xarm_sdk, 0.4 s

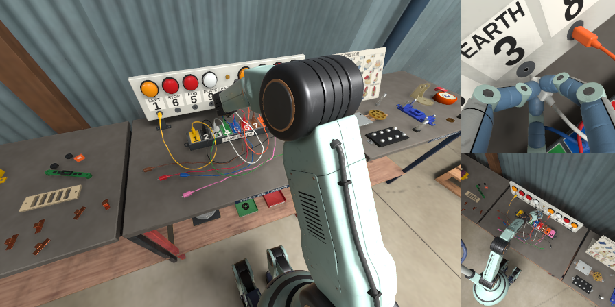R 710 -24 121, 77 -31 -55, -63 -41 -66, 4, tips 0 -6 143, 12 3 145, -12 4 145. Base. Head -18 50. Camera 54 186 567, 61 -20 -76, -31 -95 0
arm.set_servo_cartesian([710.2, -24.3, 121.4, -130.1, -30.9, -88.3])
arm.set_gripper_position(25)
arm.move_thumb(0.0, -5.7, 142.7)
arm.move_index(11.7, 3.2, 144.9)
arm.move_middle(-11.8, 3.9, 144.6)
base.move(0.0, 0.0, 0.0)
head.move(-18.3, 49.7)

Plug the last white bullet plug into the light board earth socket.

arm.set_servo_cartesian([724.2, -24.1, 122.3, -129.5, -31.1, -89.1])
arm.set_gripper_position(97)
arm.move_thumb(0.0, 10.0, 132.4)
arm.move_index(-17.3, -9.7, 122.9)
arm.move_middle(16.3, -9.0, 123.5)
base.move(0.2, 0.0, 0.0)
head.move(-18.2, 49.6)
